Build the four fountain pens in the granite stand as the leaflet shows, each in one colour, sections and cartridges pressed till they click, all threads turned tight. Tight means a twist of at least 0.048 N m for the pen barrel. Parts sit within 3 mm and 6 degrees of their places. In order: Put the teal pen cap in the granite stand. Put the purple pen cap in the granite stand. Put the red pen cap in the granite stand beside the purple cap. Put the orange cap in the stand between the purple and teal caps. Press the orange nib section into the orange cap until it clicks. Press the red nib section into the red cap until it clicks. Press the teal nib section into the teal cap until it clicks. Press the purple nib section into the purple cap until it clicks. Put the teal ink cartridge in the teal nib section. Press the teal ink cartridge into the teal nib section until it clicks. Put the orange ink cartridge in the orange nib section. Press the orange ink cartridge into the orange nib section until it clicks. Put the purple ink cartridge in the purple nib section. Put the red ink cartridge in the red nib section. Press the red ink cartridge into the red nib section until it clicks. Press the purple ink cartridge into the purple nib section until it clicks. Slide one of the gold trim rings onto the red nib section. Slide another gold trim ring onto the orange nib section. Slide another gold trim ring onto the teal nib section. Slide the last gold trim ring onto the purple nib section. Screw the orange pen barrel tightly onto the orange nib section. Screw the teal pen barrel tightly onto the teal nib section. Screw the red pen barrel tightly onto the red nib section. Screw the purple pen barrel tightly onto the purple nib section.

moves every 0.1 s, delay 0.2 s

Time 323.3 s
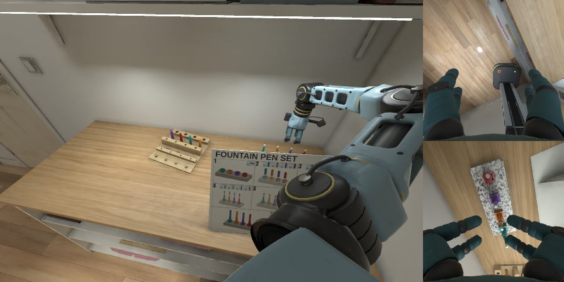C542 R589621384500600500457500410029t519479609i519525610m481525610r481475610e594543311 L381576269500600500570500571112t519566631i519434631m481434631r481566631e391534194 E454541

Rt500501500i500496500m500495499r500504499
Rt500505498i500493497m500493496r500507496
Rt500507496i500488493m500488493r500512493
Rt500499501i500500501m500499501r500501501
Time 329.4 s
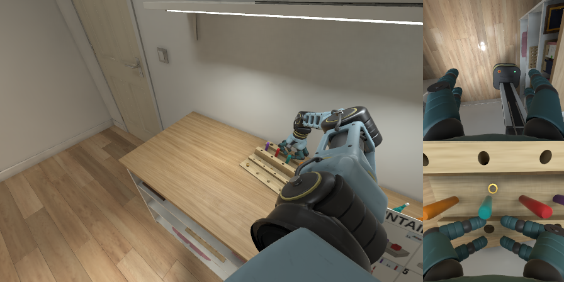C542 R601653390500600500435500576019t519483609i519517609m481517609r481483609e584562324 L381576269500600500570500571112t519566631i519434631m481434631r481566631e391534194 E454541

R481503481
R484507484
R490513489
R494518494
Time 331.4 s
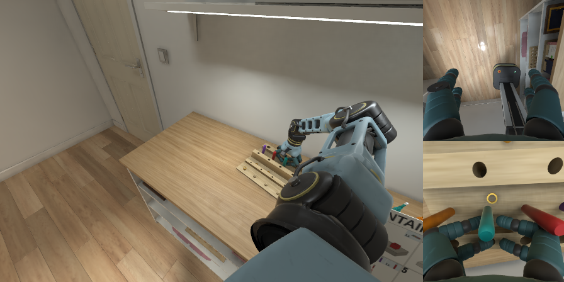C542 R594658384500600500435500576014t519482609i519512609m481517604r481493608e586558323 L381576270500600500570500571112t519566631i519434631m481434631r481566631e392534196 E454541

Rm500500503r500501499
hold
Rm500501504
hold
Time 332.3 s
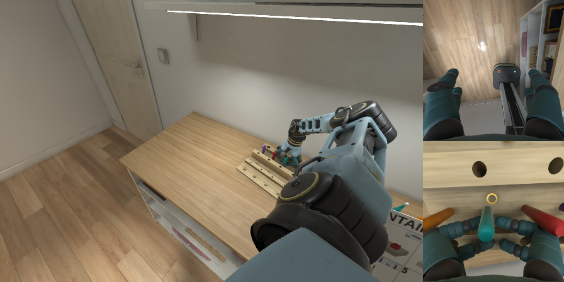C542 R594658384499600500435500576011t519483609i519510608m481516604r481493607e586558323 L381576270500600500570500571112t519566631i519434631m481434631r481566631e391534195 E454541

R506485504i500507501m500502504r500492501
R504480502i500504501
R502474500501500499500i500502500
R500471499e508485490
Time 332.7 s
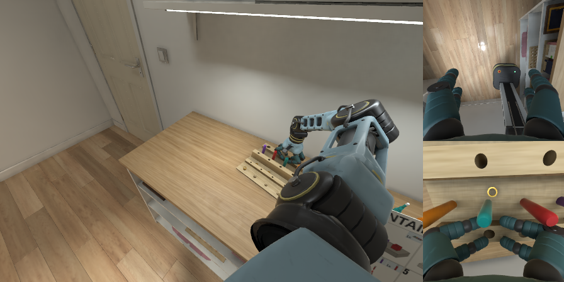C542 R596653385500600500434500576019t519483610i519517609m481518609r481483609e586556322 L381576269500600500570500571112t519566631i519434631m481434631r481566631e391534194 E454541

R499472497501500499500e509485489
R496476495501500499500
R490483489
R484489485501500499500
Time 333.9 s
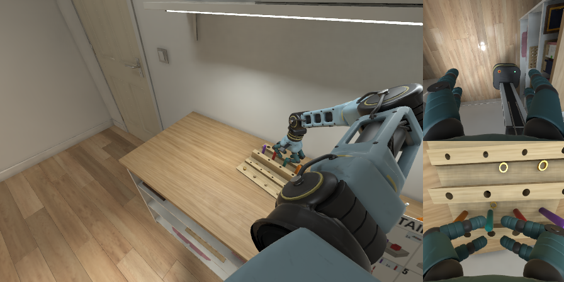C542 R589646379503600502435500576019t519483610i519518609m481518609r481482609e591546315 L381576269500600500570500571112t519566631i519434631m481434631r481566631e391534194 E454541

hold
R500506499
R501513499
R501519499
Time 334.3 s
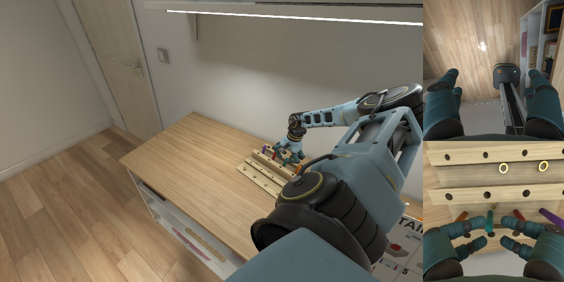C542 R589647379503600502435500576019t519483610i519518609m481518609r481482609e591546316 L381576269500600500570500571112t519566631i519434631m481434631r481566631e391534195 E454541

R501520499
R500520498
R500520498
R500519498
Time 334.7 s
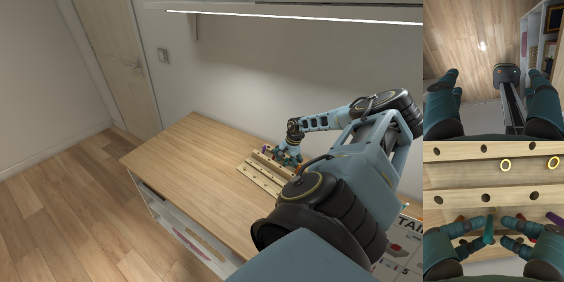C542 R589655379503600502435500576019t519483610i519518609m481518609r481482609e589550318 L381576269500600500570500571112t519566631i519434631m481434631r481566631e391534194 E454541

R500518499
R500512499
hold
hold
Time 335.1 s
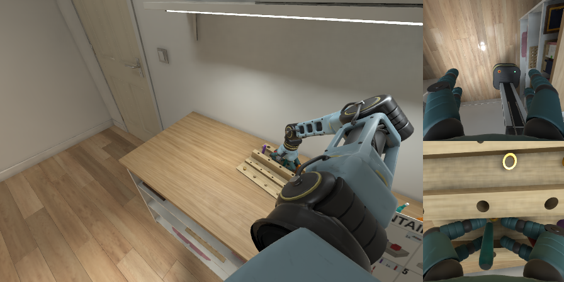C542 R589660379503600502435500576019t519483610i519518609m481518609r481482609e588554320 L381576269500600500570500571112t519566631i519434631m481434631r481566631e391534194 E454541

Rt500505500i500495500m500495500r500505500
hold
Rt500506500i500495500m500495500r500505500
Rt500506500i500495500m500495500r500505500
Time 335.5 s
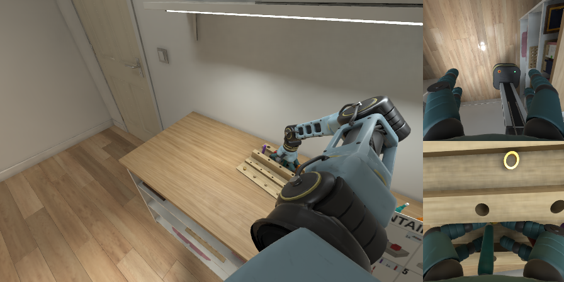C542 R589661379503600502435500576013t519486610i519515609m481515609r481485609e588554320 L381576269500600500570500571112t519566631i519434631m481434631r481566631e391534194 E454541

Rt500505500i500495500m500495500r500505500
Rt500500499i500501500m500495500r500505500
Ri500501500m500495500r500505500
Rm500495500r500505500
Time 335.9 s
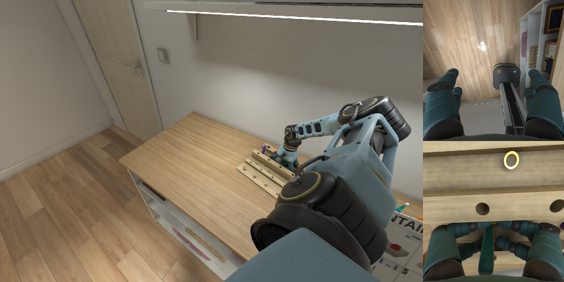C542 R589660379503600502435500576005t519491610i519512609m481510609r481490609e588554320 L381576269500600500570500571112t519566631i519434631m481434631r481566631e391534195 E454541

Rt500502500i500498500m500499499r500501499
Rt500504499i500496499m500498498r500501498
Ri500496498m500499497
Rm500498498r500502498
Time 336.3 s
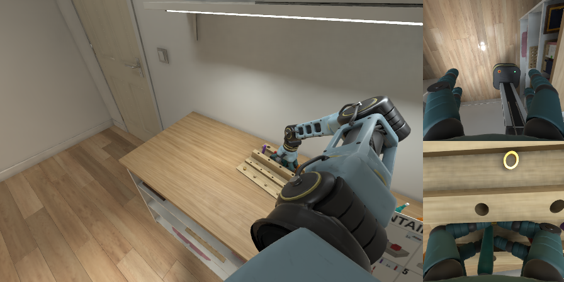C542 R589660379503600502435500576005t519491609i519512609m481507609r481493609e588554320 L381576269500600500570500571112t519566631i519434631m481434631r481566631e391534195 E454541

hold
hold
R500487499
R500473499
R501460499
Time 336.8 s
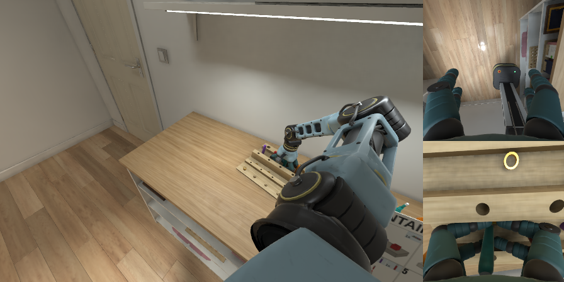C542 R589660379503600502435500576005t519491609i519512609m481507608r481493608e588554320 L381576269500600500570500571112t519566631i519434631m481434631r481566631e391534195 E454541

R500454499
R500452499e508477484
R500452499e508480484
R500455499
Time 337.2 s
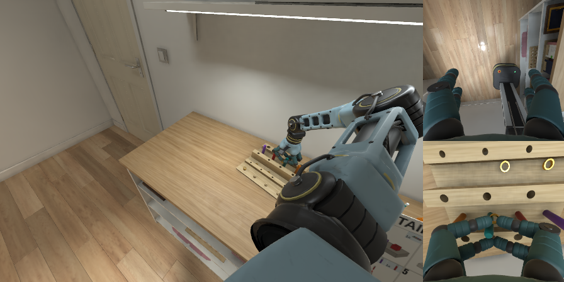C542 R589645379503600502435500576005t519491609i519512609m481507608r481493608e591545315 L381576269500600500570500571112t519566631i519434631m481434631r481566631e391534194 E454541

R500460499
R500473498
hold
hold
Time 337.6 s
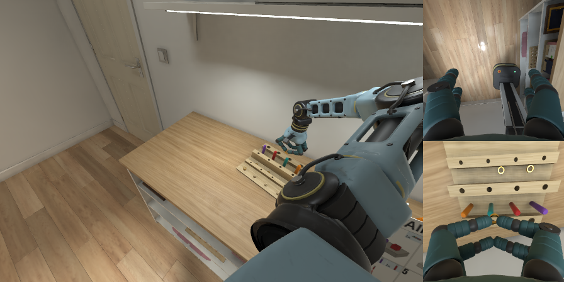C542 R589631379503600502435500576005t519491609i519512609m481507608r481493608e593539310 L381576269500600500570500571112t519566631i519434631m481434631r481566631e391534195 E454541

R500499499
hold
B499500499
B490499491
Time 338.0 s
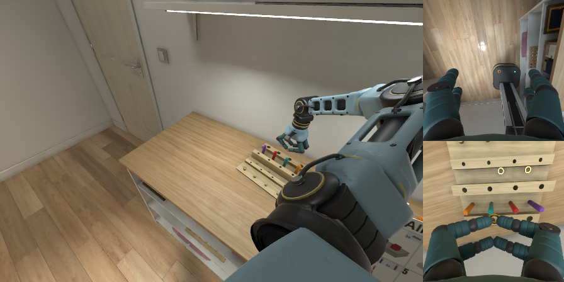C542 R589631379503600502435500576005t519491609i519512609m481507608r481493608e593539310 L381576269500600500570500571112t519566631i519434631m481434631r481566631e391534194 E454541

B476498478
B462497466
B456496461
B459496464
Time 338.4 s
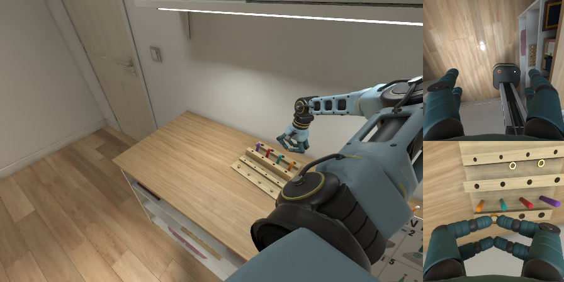C542 R590630378504600502435501576005t519491609i519512609m481507608r481493608e595538308 L383577269501600500570500571112t519566631i519434631m481434631r481566631e394534192 E454541

B471497474
B486499487
B488498489
B477495478
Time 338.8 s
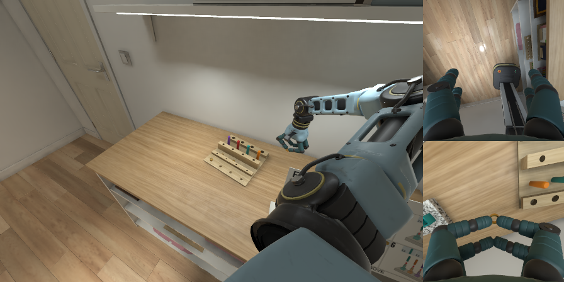C542 R587631379502600503435499576005t519491609i519512609m481507608r481493608e589539312 L380575270499600500570500571112t519566631i519434631m481434631r481566631e388535196 E454541

B463492465
B457490460
B461491465
B474494477
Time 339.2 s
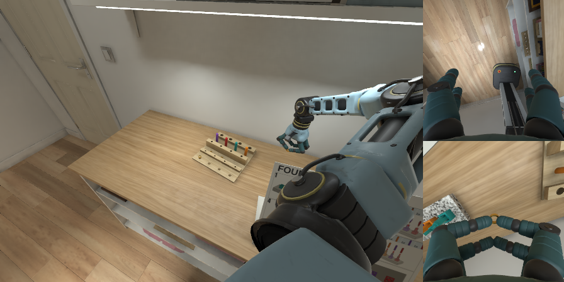C542 R590630378503600502435501576005t519491609i519512609m481507608r481493608e594538309 L383576269500600500570500571112t519566631i519434631m481434631r481566631e393534193 E454541

hold
hold
hold
hold
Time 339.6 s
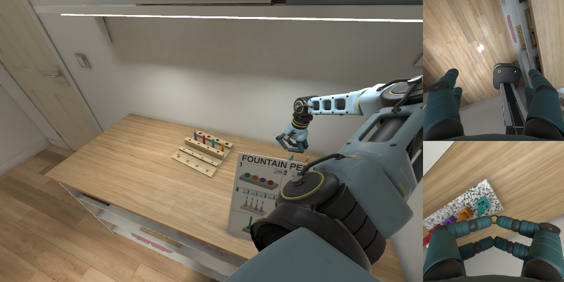C542 R588630379503600502435500576005t519491609i519512609m481507608r481493608e591539311 L380576270500600500570500571112t519566631i519434631m481434631r481566631e390535195 E454541

hold
hold
hold
hold
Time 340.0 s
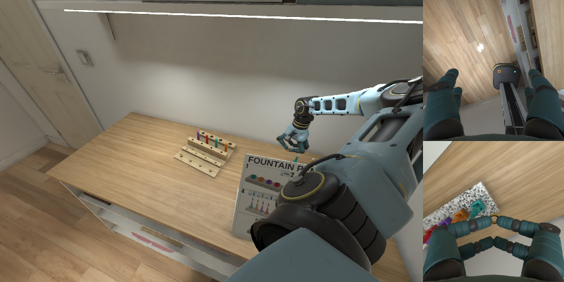C542 R589631379503600502435500576005t519491609i519512609m481507608r481493608e592539310 L382576269500600500570500571112t519566631i519434631m481434631r481566631e390534194 E454541

hold
hold
hold
R508491496500493500500
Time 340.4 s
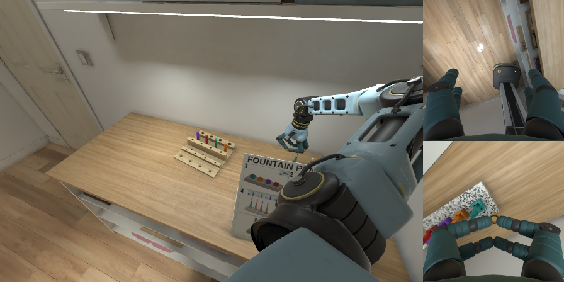C542 R589631379503600502435501576005t519491609i519512609m481507608r481493608e593539310 L381577269500600500570500571112t519566631i519434631m481434631r481566631e392534194 E454541

R514485494500485500500
R524484491501473500500
R533489487501464500500
R539493485501458500500
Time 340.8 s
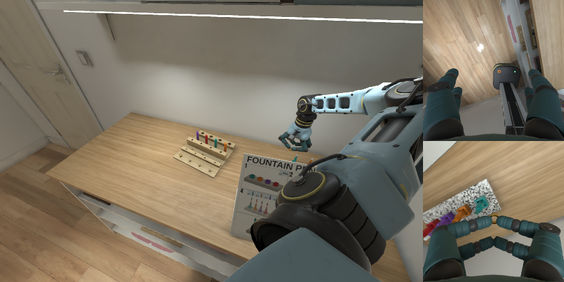C542 R593627377503600503424500565005t519491609i519512609m481507608r481493608e594537307 L381576269500600500570500571112t519566631i519434631m481434631r481566631e391534194 E454541

R541495483500456500500
R541495482500456499500e511505482
R540496481501455499500e512508481
R539496480501455500500
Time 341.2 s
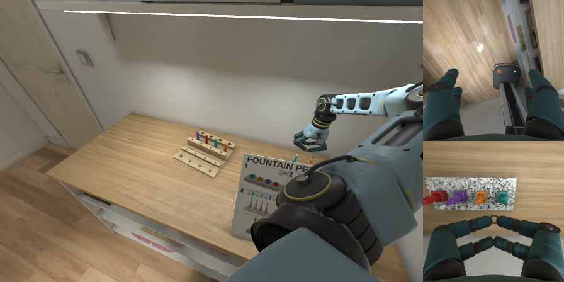C542 R607625372501600504402500520005t519491609i519512609m481507608r481493608e597537301 L381576269500600500570500571112t519566631i519434631m481434631r481566631e391534195 E454541

R540496479501455500500
R540495479500455500500
R540496478500455500500
R539500478500456500500
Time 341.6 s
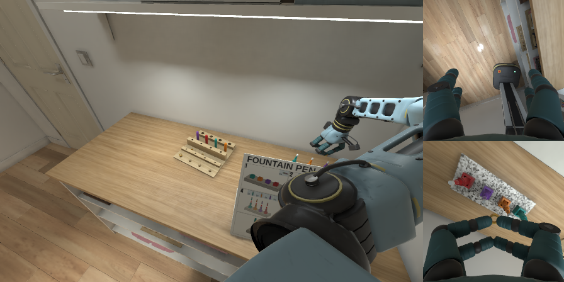C542 R620624366497600505406499467005t519491609i519512609m481507608r481493608e601540295 L381576270500600500570500571112t519566631i519434631m481434631r481566631e391534195 E454541

R536506479501460500500
R526515484501471499500
R514520490500484499500e503516500
R505517496500493499500
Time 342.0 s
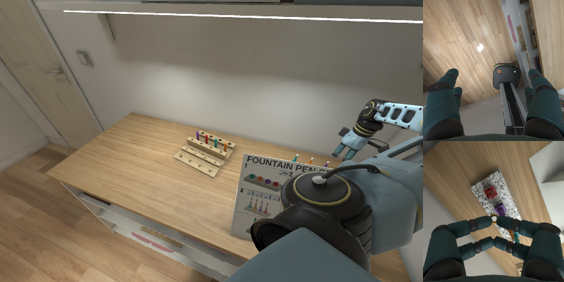C542 R633626359495600504431499427005t519491609i519512609m481507608r481493608e603545292 L381576270500600500570500571112t519566631i519434631m481434631r481566631e391534195 E454541

hold
hold
hold
hold
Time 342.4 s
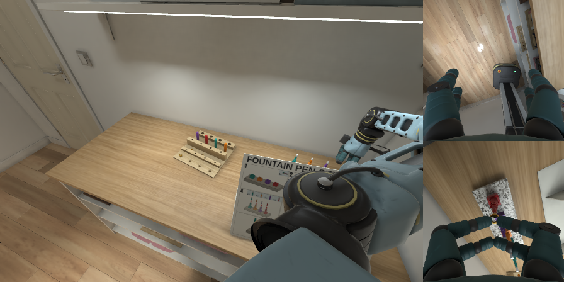C542 R634630358495600503436500423005t519491609i519512609m481507608r481493608e603548293 L381576270500600500570500571112t519566631i519434631m481434631r481566631e391534195 E454541

R500500498
R499501498
R499503498501500501500
R499504498502500502500
R500505498503500504500
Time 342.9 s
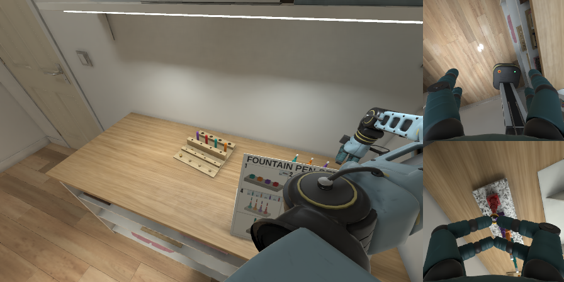C542 R634631358495600504436500423005t519491609i519512609m481507608r481493608e603548293 L381576270500600500570500571112t519566631i519434631m481434631r481566631e391534195 E454541

R501505498505500506500
R501506498506500506500
R501507498505500506500
R501508498
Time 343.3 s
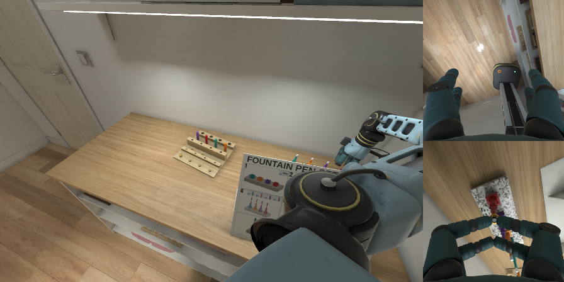C542 R634633358489599509436500423005t519491609i519512609m481507608r481493608e604551291 L381576270500600500570500571112t519566631i519434631m481434631r481566631e391534195 E454541

R501509498
R501509499
R501507499
R501504499
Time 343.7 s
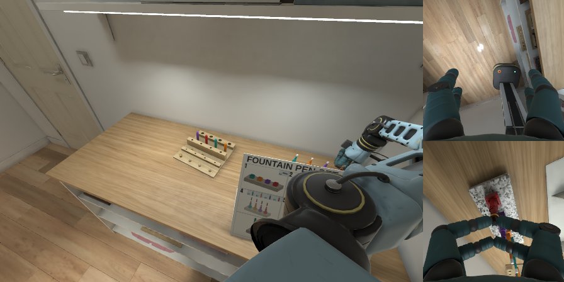C542 R634637358486598511436499423005t519491609i519512609m481507608r481493608e604554291 L381576270500600500570500571112t519566631i519434631m481434631r481566631e391534195 E454541

R500502499
R499501500
R498501500
R498501500500500499500
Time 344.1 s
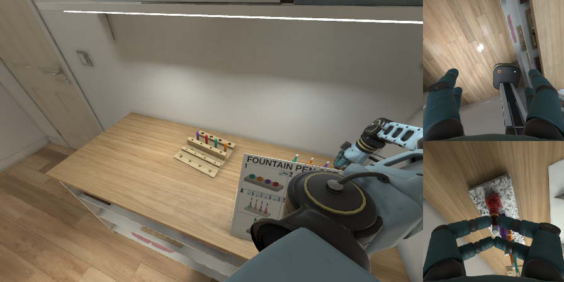C542 R634638358486598511436499423005t519491609i519512609m481507608r481493608e604554292 L381576270500600500570500571112t519566631i519434631m481434631r481566631e391534195 E454541

R499501500499500498500
R500501499497500496500
R500502499496500495500
R500504498495500493500
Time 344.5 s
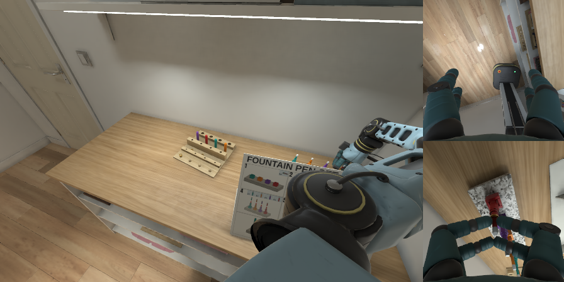C542 R634638358489599509436500423005t519491609i519512609m481507608r481493608e604554293 L381576270500600500570500571112t519566631i519434631m481434631r481566631e391534195 E454541

R500504499495500493500
R500503499496500495500
R500502499
hold
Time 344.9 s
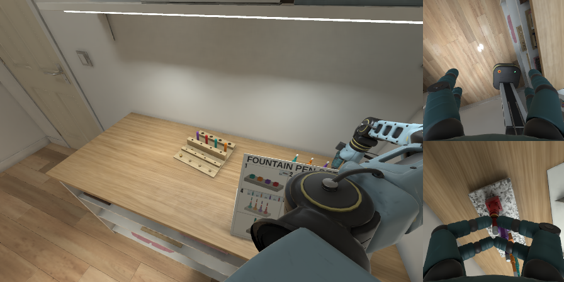C542 R634640358496600504436500423005t519491609i519512609m481507608r481493608e603552295 L381576270500600500570500571112t519566631i519434631m481434631r481566631e391534195 E454541

hold
hold
Ri500498499m500499499r500501499
Rt500501500i500499500r500501500
Rt500499500i500501500m500501500r500499500
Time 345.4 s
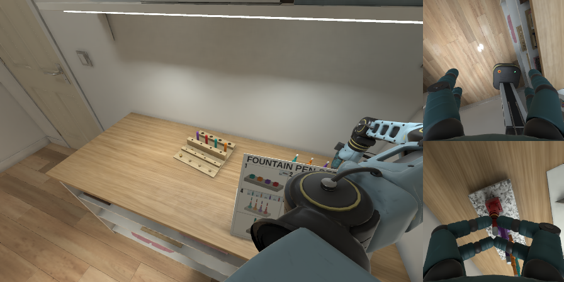C542 R634640358496600503436500423005t519491609i519512609m481507608r481493608e603552296 L381576270500600500570500571112t519566631i519434631m481434631r481566631e391534195 E454541

Rt500496500i500503500m500503500r500496500
Rt500494500i500506500m500506500r500494500
Rt500491500i500508500m500510500r500490500
Rt500494500i500504500m500509501r500492501
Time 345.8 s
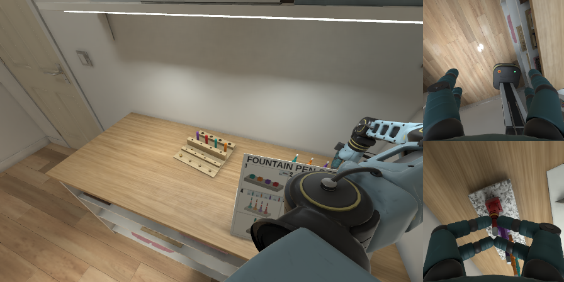C542 R634640358496600503436500423010t519488609i519514609m481509608r481490608e603552296 L381576270500600500570500571112t519566631i519434631m481434631r481566631e391534195 E454541

Rr500494501
hold
hold
hold
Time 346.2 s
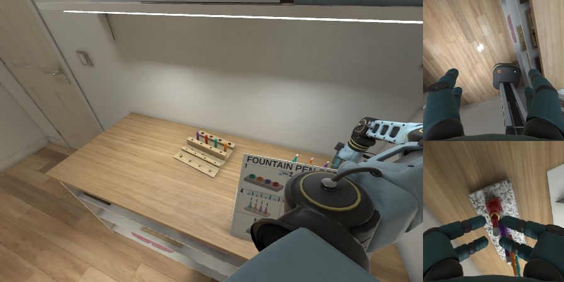C542 R634640358496600503436500423020t519482609i519518609m481518609r481482609e603552296 L381576270500600500570500571112t519566631i519434631m481434631r481566631e391534195 E454541

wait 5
R500487499
R500475499
R500465498
R499465498
R500475498
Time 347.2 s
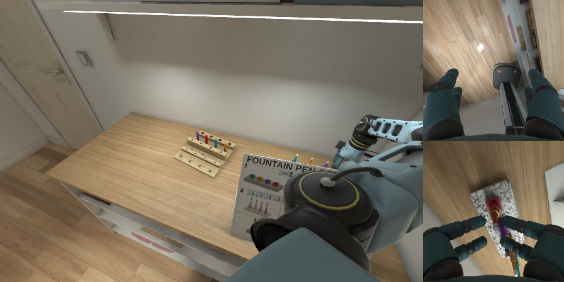C542 R634635358497600503436500423020t519482609i519518609m481518609r481482609e603548294 L381576269500600500570500571112t519566631i519434631m481434631r481566631e391534195 E454541

hold
hold
R500499500
hold
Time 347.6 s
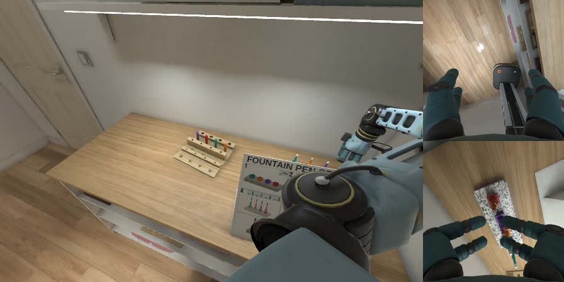C542 R634627358497600503436500423020t519482609i519518609m481518609r481482609e603546293 L381576270500600500570500571112t519566631i519434631m481434631r481566631e391534195 E454541

B501500500
B507503503
B519507508
B533512514
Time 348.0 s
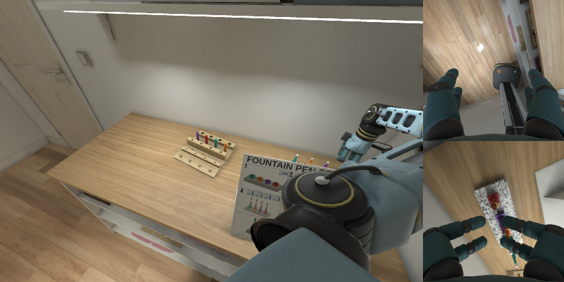C542 R634628358496600503436500423020t519482609i519518609m481518609r481482609e602546293 L381576270500600500570500571112t519566631i519434631m481434631r481566631e390535195 E454541

B544516518
B550519520
B551519520
B547518519
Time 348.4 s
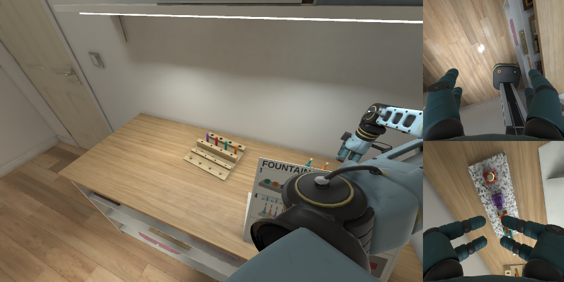C542 R633627358496600503436500423020t519482609i519518609m481518609r481482609e598545295 L380576270500600500570500571112t519566631i519434631m481434631r481566631e387535195 E454541

R503500497 B538515516
B527510512
B513505506
hold
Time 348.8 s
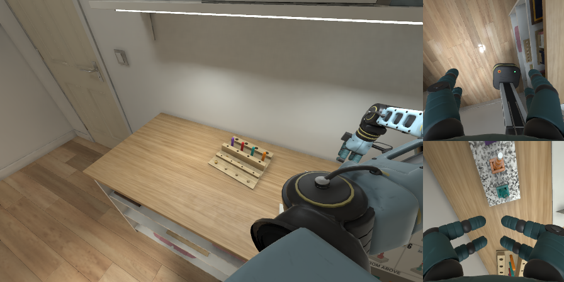C542 R635627357497600503436500423020t519482609i519518609m481518609r481482609e605546292 L382577269500600500570500571112t519566631i519434631m481434631r481566631e393534194 E454541

hold
hold
hold
hold
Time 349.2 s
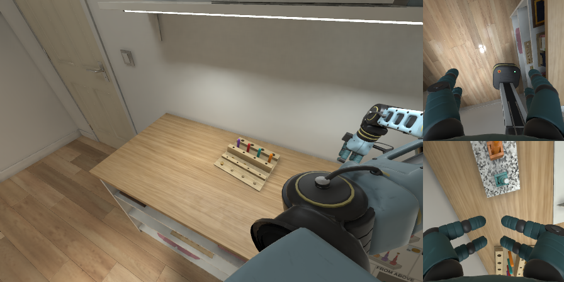C542 R634627358496600503436500423020t519482609i519518609m481518609r481482609e602546293 L382576269500600500570500571112t519566631i519434631m481434631r481566631e390534195 E454541

hold
hold
hold
L501499498
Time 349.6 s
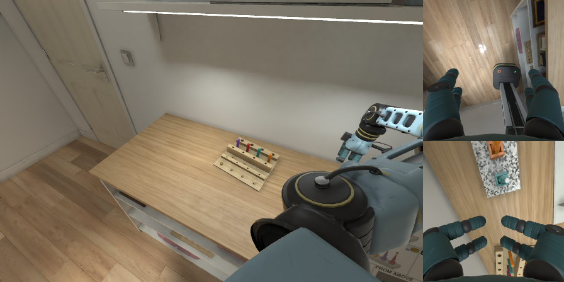C542 R634627358497600503436500423020t519482609i519518609m481518609r481482609e603546292 L381577270500600500570500571112t519566631i519434631m481434631r481566631e391534195 E454541

hold
hold
R490493501501496500500i500499500
R479489503501491501500
